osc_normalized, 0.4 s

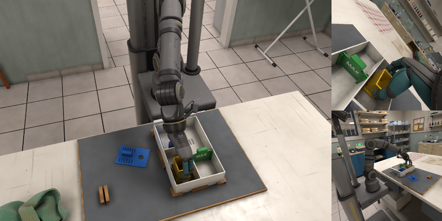R 493 -90 929, 1 -3 -100, 100 2 1, 51, tips 14 4 104, 18 68 106, 3 68 106. Base. Camera 878 -263 1592, -66 21 -72, 29 96 1

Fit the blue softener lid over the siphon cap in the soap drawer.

[-0.093, -0.129, 0.212, -0.001, -0.002, -0.097, -0.47, -0.007, -0.003, 0.000, 0.000, 0.033, -0.006, 0.006, 0.038, -0.007, 0.000, 0.000, 0.000]
